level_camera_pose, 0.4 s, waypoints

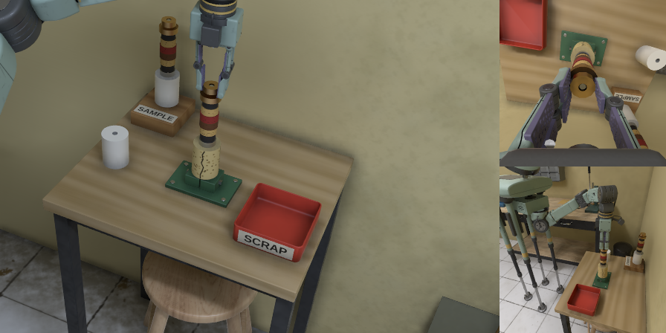R -2 662 1035, 0 100 0, -98 0 21, 30. Camera 920, 7 64 77, 99 -10 0
R499665509500600500402500521030

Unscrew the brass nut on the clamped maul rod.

R499665509500600500427500431023
